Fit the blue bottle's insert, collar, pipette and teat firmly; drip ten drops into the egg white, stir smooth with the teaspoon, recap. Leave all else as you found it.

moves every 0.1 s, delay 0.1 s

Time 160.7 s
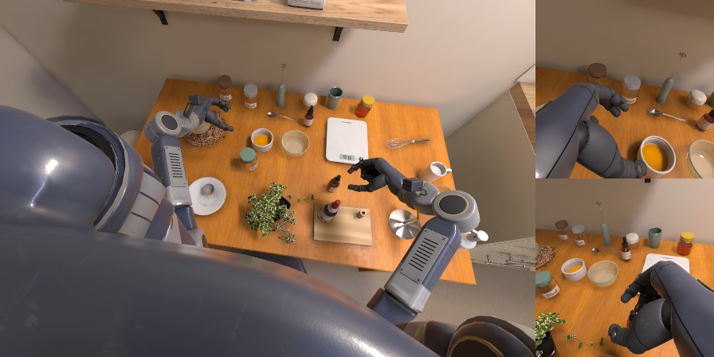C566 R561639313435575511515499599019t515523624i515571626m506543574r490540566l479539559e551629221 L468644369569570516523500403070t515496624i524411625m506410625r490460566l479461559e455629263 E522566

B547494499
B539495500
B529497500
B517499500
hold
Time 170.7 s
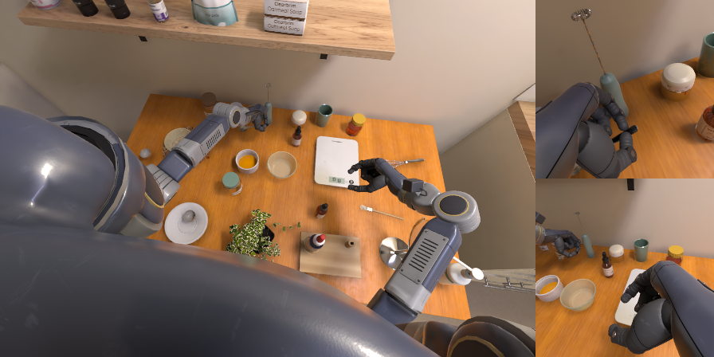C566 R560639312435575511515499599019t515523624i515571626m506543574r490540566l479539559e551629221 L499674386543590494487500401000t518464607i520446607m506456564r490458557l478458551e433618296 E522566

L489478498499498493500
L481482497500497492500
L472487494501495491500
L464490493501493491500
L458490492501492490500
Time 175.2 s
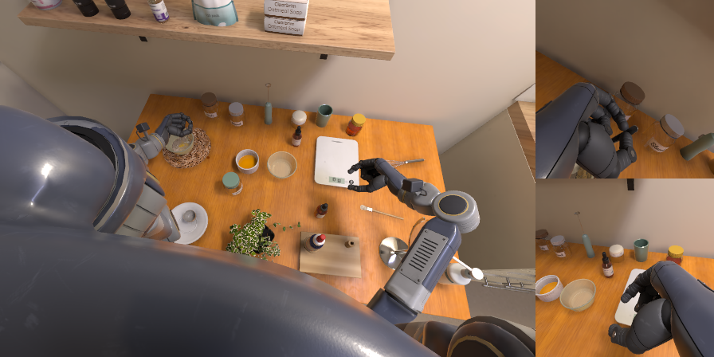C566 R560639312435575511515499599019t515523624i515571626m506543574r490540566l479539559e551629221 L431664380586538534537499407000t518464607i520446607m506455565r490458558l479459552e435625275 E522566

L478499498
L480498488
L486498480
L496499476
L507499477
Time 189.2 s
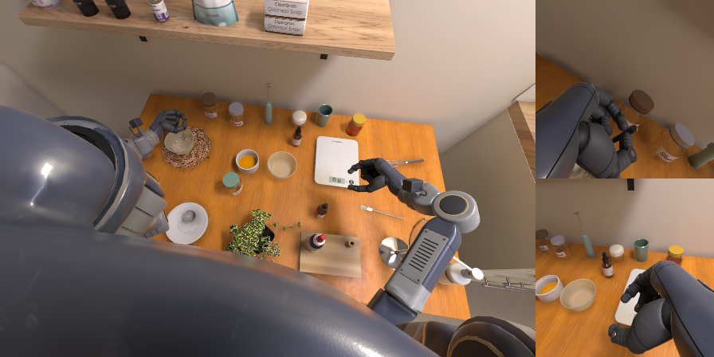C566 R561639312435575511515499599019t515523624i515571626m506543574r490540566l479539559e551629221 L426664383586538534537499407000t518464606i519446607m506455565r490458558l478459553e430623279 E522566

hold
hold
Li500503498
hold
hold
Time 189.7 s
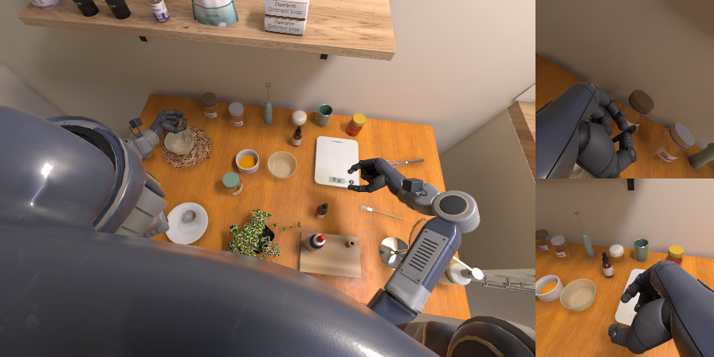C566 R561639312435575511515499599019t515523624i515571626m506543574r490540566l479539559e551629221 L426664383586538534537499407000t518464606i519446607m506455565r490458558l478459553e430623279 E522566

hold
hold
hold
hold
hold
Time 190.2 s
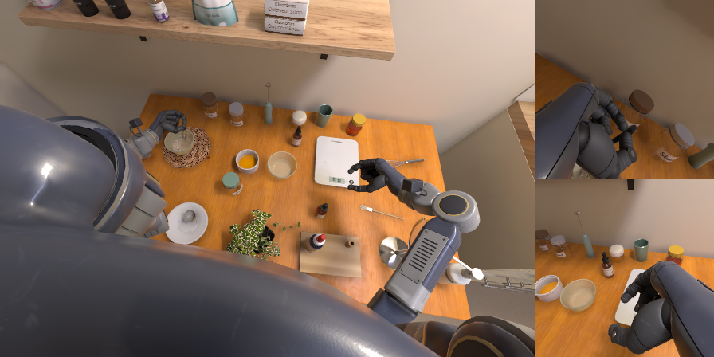C566 R561639312435575511515499599019t515523624i515571626m506543574r490540566l479539559e551629221 L426664383586538534537499407000t518464606i519446607m506455565r490458558l478459553e430623279 E522566

hold
hold
hold
hold
hold
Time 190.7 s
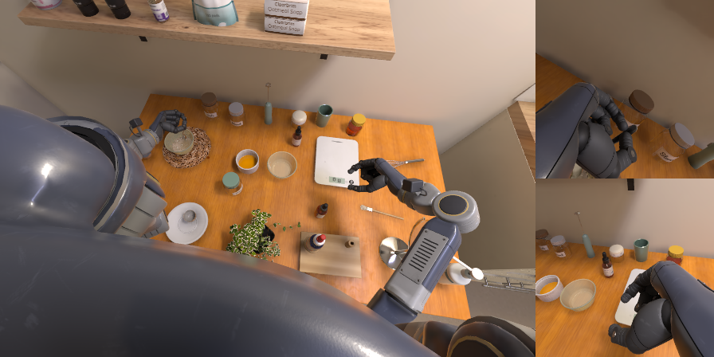C566 R561639312435575511515499599019t515523624i515571626m506543574r490540566l479539559e551629221 L426664383586538534537499407000t518464606i519446607m506455565r490458558l478459553e430623279 E522566

hold
hold
hold
hold
hold
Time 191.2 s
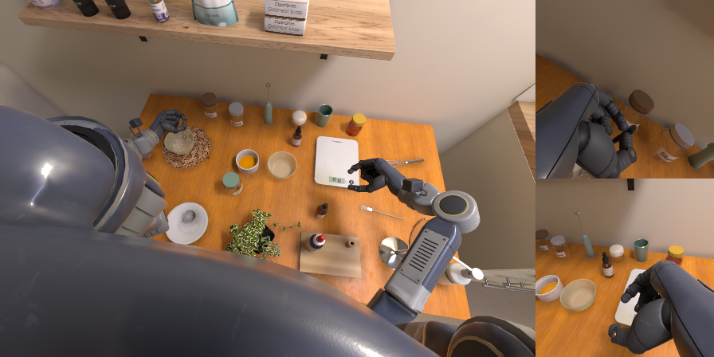C566 R561639312435575511515499599019t515523624i515571626m506543574r490540566l479539559e551629221 L426664383586538534537499407000t518464606i519446607m506455565r490458558l478459553e430623279 E522566

hold
hold
hold
hold
hold
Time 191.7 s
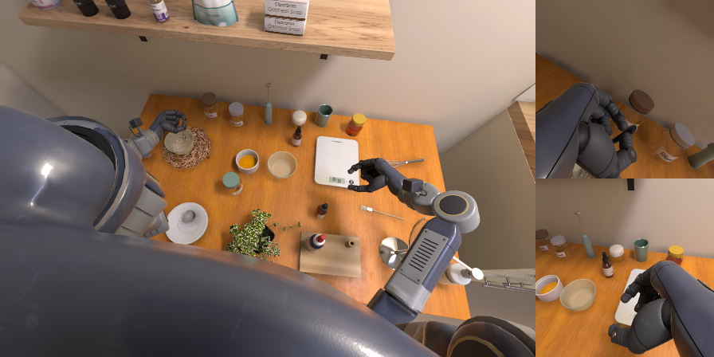C566 R561639312435575511515499599019t515523624i515571626m506543574r490540566l479539559e551629221 L426664383586538534537499407000t518464606i519446607m506455565r490458558l478459553e430623279 E522566

hold
hold
hold
hold
hold
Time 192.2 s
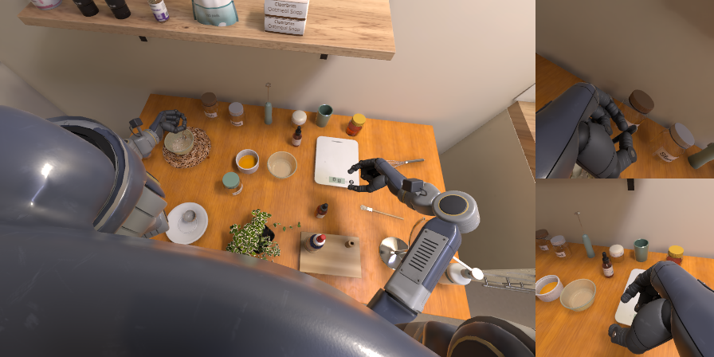C566 R561639312435575511515499599019t515523624i515571626m506543574r490540566l479539559e551629221 L426664383586538534537499407000t518464606i519446607m506455565r490458558l478459553e430623279 E522566

L491499493
L483498486
L486498480t499497499
L496499476
L507499477
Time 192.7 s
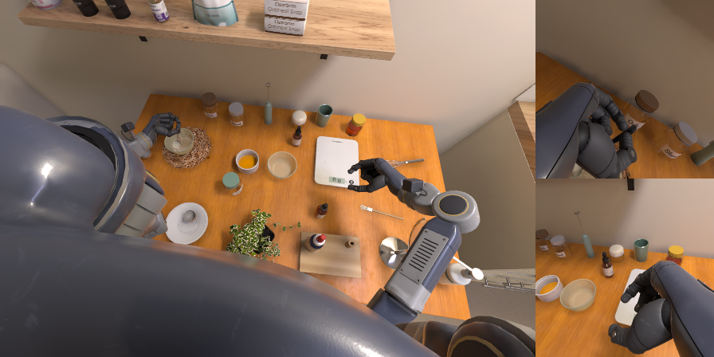C566 R561639312435575511515499599019t515523624i515571626m506543574r490540566l479539559e551629221 L420664378586538534537499407000t518464606i519446607m506455565r490458558l478459553e430623277 E522566

L516499481
L522499490
L524499500
L520500510
L514500517
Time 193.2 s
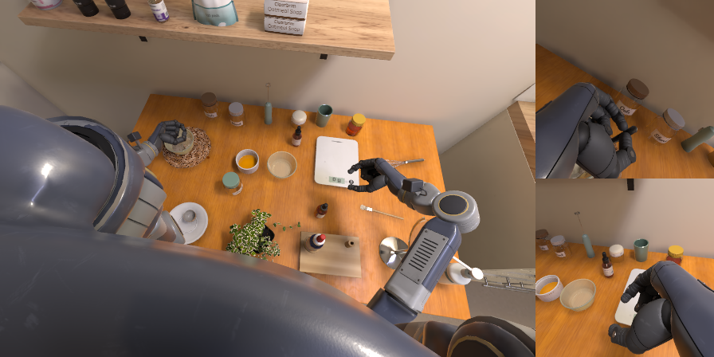C566 R560639312435575511515499599019t515523624i515571626m506543574r490540566l479539559e551629221 L429664371586538534537499407000t517464606i519446607m506455565r490458558l478459553e439627270 E522566

L504499521
L494499522
L485499516
L479499508
L477499498
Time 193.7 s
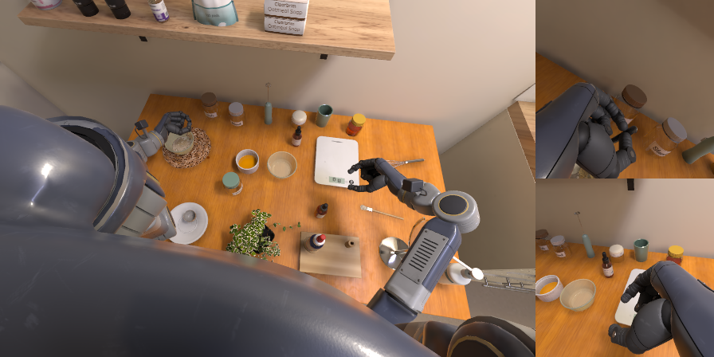C566 R561639312435575511515499599019t515523624i515571626m506543574r490540566l479539559e551629221 L429664382586538534537499407000t517464606i519446607m506455565r490458558l478459553e433624277 E522566

L479498488
L487499480
L496499476
L507499477
L516499481
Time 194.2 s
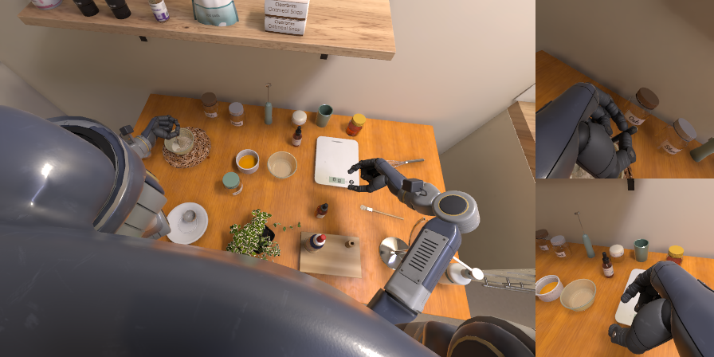C566 R561639312435575511515499599019t515523624i515571626m506543574r490540566l479539559e551629221 L420664375586538534537499407000t517464606i519446607m506455565r490458558l478459553e431624276 E522566

L522499490
L523499500
L520499510
L515499517
L505499521
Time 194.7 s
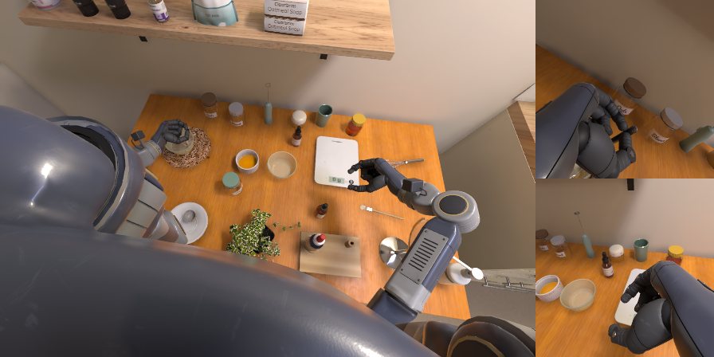C566 R560639312435575511515499599019t515523624i515571626m506543574r490540566l479539559e551629221 L430664373586538534537499407000t517464606i519446607m506455565r490458558l478459553e440627271 E522566

L494499522
L484499516e477491516
L479499508
L477499498
L480499488
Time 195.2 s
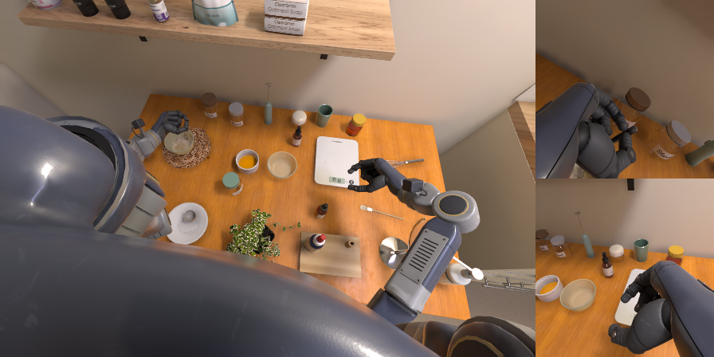C566 R561639312435575511515499599019t515523624i515571626m506543574r490540566l479539559e551629221 L426664382586538534537499407000t517464606i519446607m506455565r490458558l478459553e431623278 E522566

L487499480
L496499476
L507499477
L515499481
L522499490
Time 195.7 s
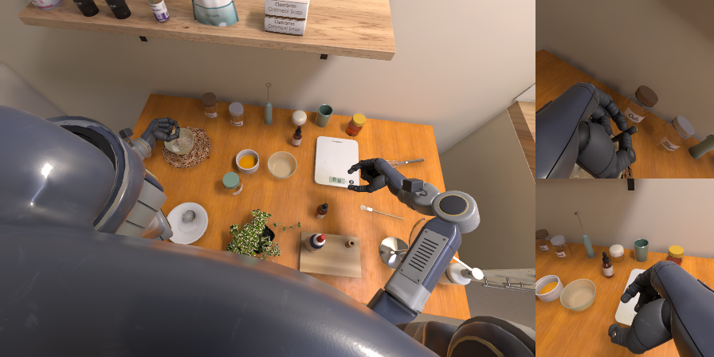C566 R561639312435575511515499599019t515523624i515571626m506543574r490540566l479539559e551629221 L422664373586538535538499407000t517464606i519446607m506455565r490458558l478459553e433625273 E522566

L524499500t501497498i500503499
L521499510
L514499518
L504499521
L494500521
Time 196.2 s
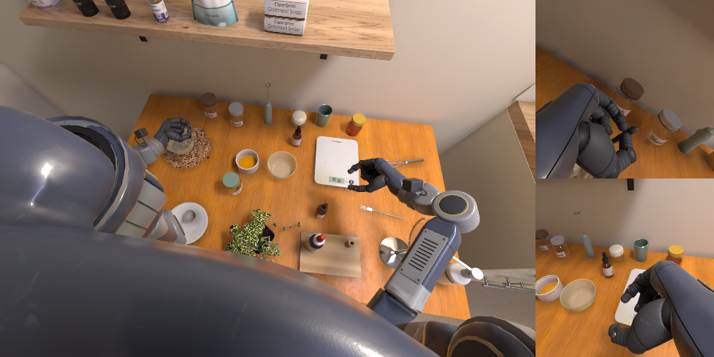C566 R560639312435575511515499599019t515523624i515571626m506543574r490540566l479539559e551629221 L432664376586538534537499407000t517464606i519447607m506455565r490458558l478459553e437626273 E522566

L485499516
L479499509e479491513
L477499498
L479499488
L487499480
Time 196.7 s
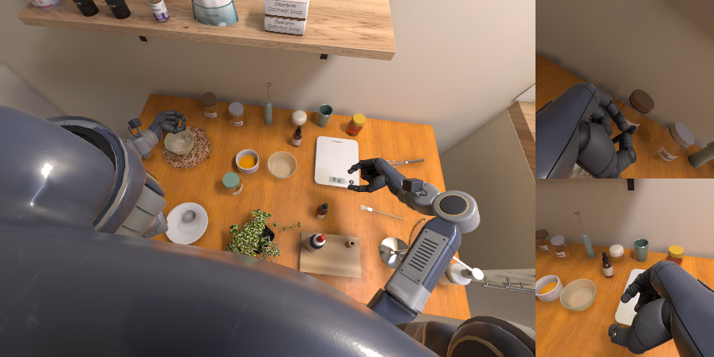C566 R561639312435575511515499599019t515523624i515571626m506543574r490540566l479539559e551629221 L424664382586538534537499407000t517464606i519447607m506455565r490458558l478459553e429622279 E522566

L496499476
L507499477
L516499481
L522499490
L524499499
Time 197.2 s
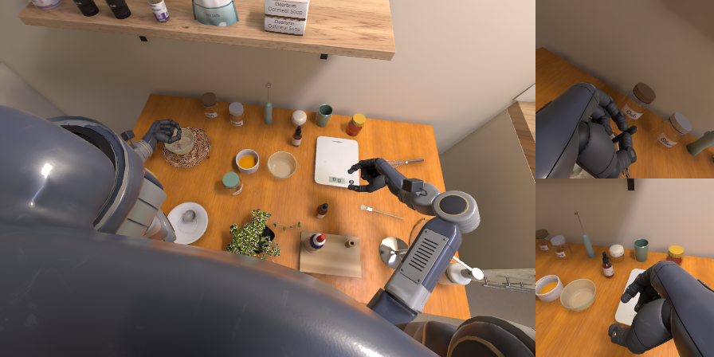C566 R561639312435575511515499599019t515523624i515571626m506543574r490540566l479539559e551629221 L423664371586538535538499407000t517464606i519447607m506455565r490458558l478459553e435625271 E522566

L520499510
L514499518
L504499521
L494499521
L485499516
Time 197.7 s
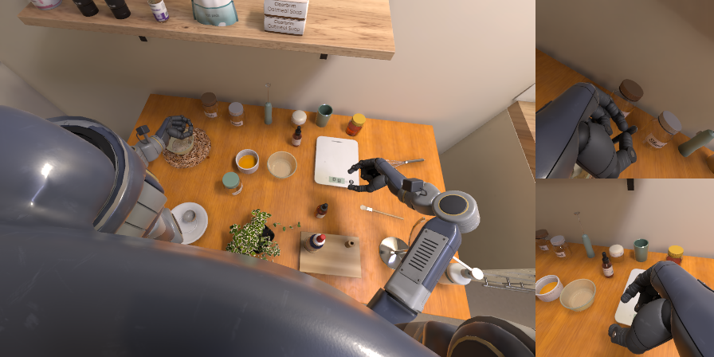C566 R560639312435575511515499599019t515523624i515571626m506543574r490540566l479539559e551629221 L432664378586538534537499407000t517464606i519447607m506455565r490458558l478459553e437626273 E522566

L480499510e480491514
L487499504e487494507
L496499500
hold
hold
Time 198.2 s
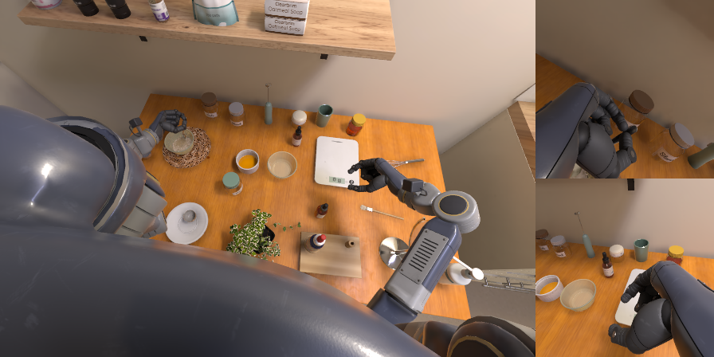C566 R561639312435575511515499599019t515523624i515571626m506543574r490540566l479539559e551629221 L426664383586538534537499407000t517464606i519447607m506455565r490458558l478459553e430622279 E522566

hold
hold
hold
hold
hold
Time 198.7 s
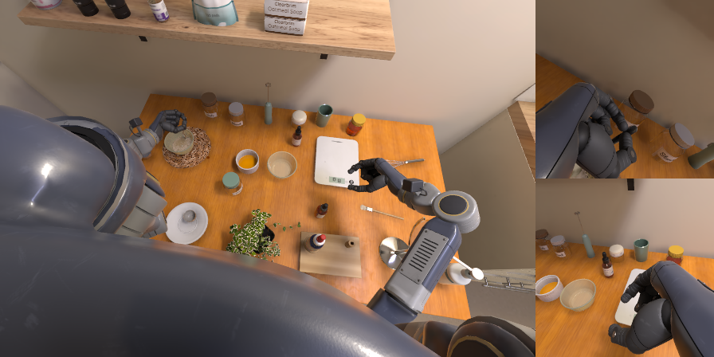C566 R561639312435575511515499599019t515523624i515571626m506543574r490540566l479539559e551629221 L426664383586538534537499407000t517464606i519447607m506455565r490458558l478459553e429622279 E522566

hold
hold
hold
hold
hold
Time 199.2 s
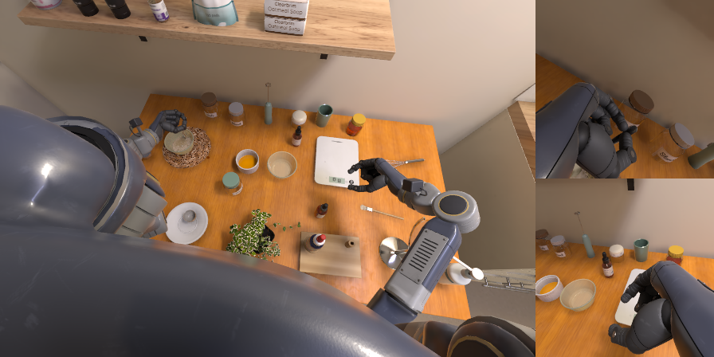C566 R561639312435575511515499599019t515523624i515571626m506543574r490540566l479539559e551629221 L426664383586538534537499407000t517464606i519447607m506455565r490458558l478459553e429622279 E522566

hold
hold
hold
hold
hold
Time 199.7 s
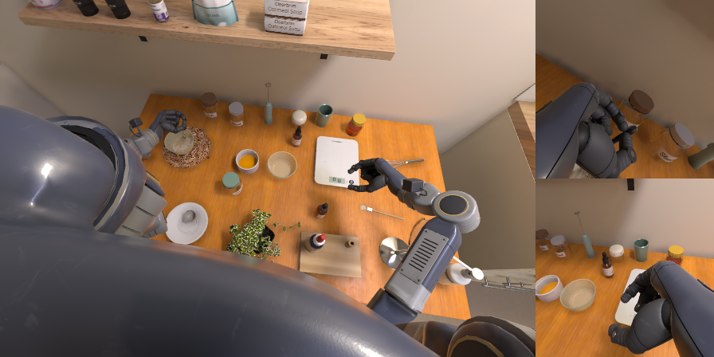C566 R561639312435575511515499599019t515523624i515571626m506543574r490540566l479539559e551629221 L426664383586538534537499407000t517464606i519447607m506455565r490458558l478459553e429622279 E522566

hold
hold
hold
hold
hold
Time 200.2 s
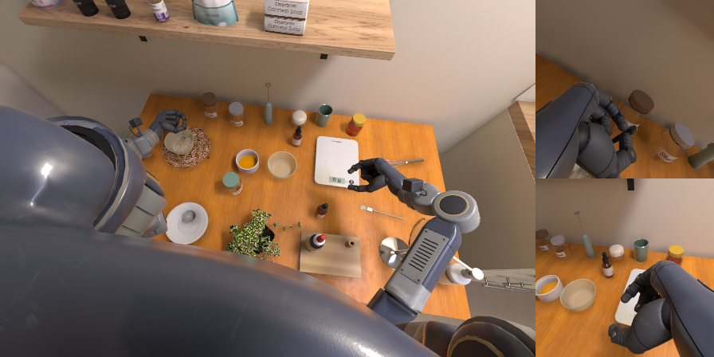C566 R561639312435575511515499599019t515523624i515571626m506543574r490540566l479539559e551629221 L426664383586538534537499407000t517464606i519447607m506455565r490458558l478459553e429622279 E522566

hold
hold
hold
hold
hold
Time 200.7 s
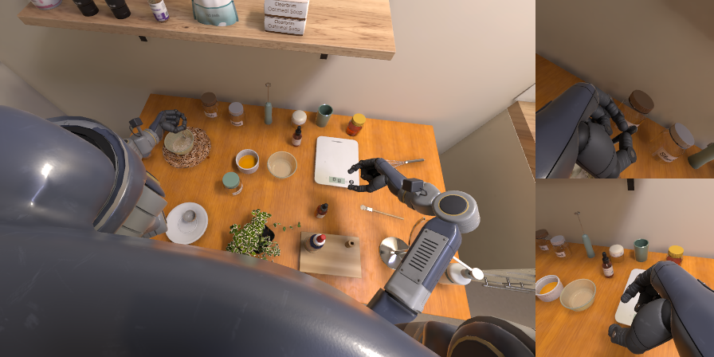C566 R561639312435575511515499599019t515523624i515571626m506543574r490540566l479539559e551629221 L426664383586538534537499407000t517464606i519447607m506455565r490458558l478459553e429622279 E522566

hold
hold
hold
hold
hold
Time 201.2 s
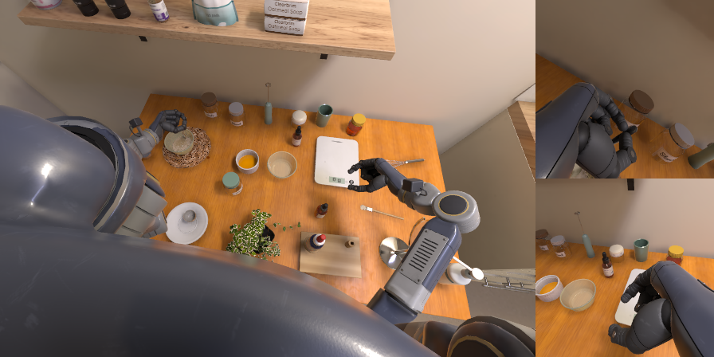C566 R561639312435575511515499599019t515523624i515571626m506543574r490540566l479539559e551629221 L426664383586538534537499407000t517464606i519447607m506455565r490458558l478459553e429622279 E522566

hold
hold
hold
hold
hold
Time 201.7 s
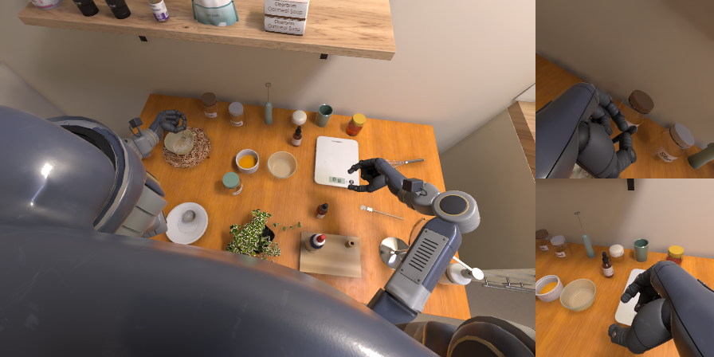C566 R561639312435575511515499599019t515523624i515571626m506543574r490540566l479539559e551629221 L426664383586538534537499407000t517464606i519447607m506455565r490458558l478459553e429622279 E522566

hold
hold
hold
L491499493
L483499486
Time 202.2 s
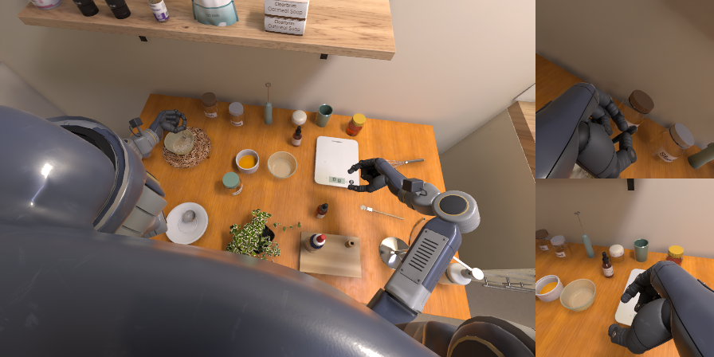C566 R561639312435575511515499599019t515523624i515571626m506543574r490540566l479539559e551629221 L426664383586538534537499407000t517464606i519447607m506455565r490458558l478459553e429622279 E522566

L486499480
L496499476
L507499477
L516498481
L522498490
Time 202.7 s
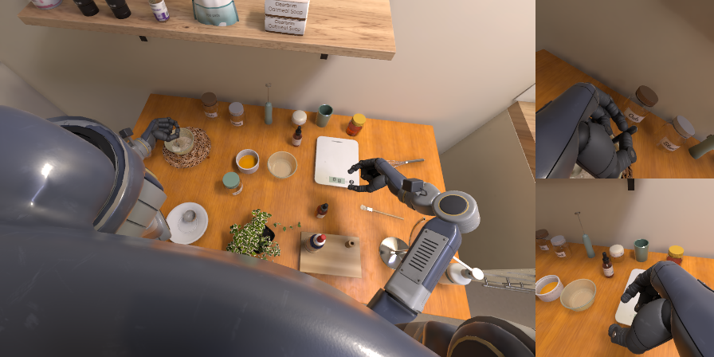C566 R561639312435575511515499599019t515523624i515571626m506543574r490540566l479539559e551629221 L422664373586538534537499407000t517464606i519447607m506455565r490458558l478459553e433624273 E522566

L523499500
L520500510
L514500517
L504499521
L494499522
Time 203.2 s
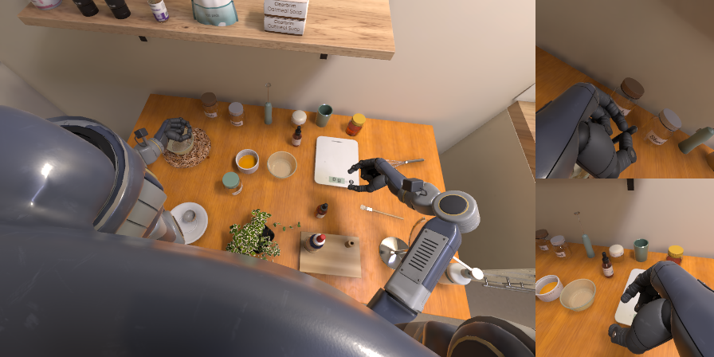C566 R560639312435575511515499599019t515523624i515571626m506543574r490540566l479539559e551629221 L432664375586538534537499407000t517464606i519447607m506455565r490458558l478459553e438626271 E522566

L485499516
L479499508
L478499498
L479499488
L487498480
